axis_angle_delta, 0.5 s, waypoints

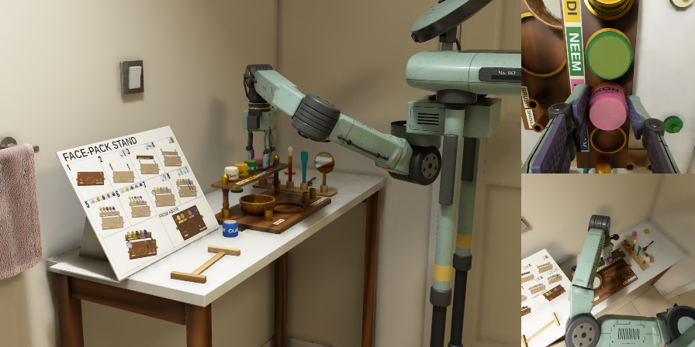R 668 55 938, 0 0 -100, 100 -2 0, 41. Base. Camera -208 1742 1324, 45 -87 -22, -89 -46 0

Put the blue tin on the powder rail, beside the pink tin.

position: 0.0 -0.1 0.1; gripper: 5.3
base: 0.0 0.0 0.0
